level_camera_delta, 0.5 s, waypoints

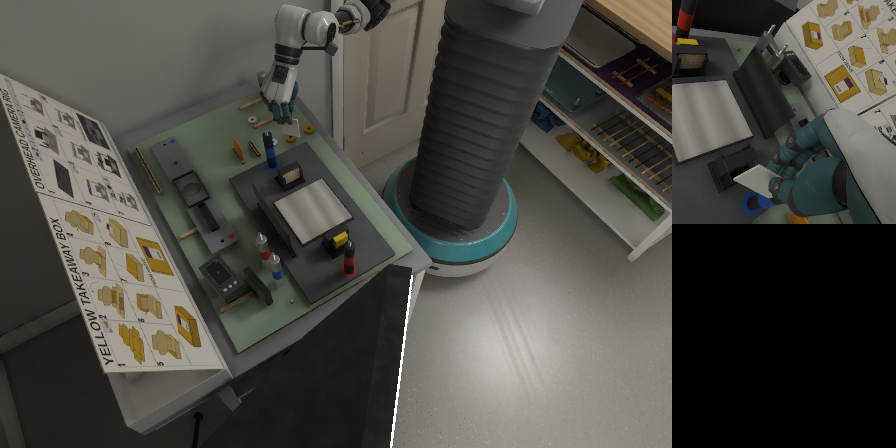R -129 936 890, 0 100 -3, -37 -3 -93, 0, tips 15 40 124, 24 53 125, 6 54 125, -10 43 56, -22 42 51. Base. Camera 1948, -1 85 53, 100 1 0

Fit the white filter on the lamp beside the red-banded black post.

R567544460498458501500t503520492i497489495m499491495r500500500l501499500
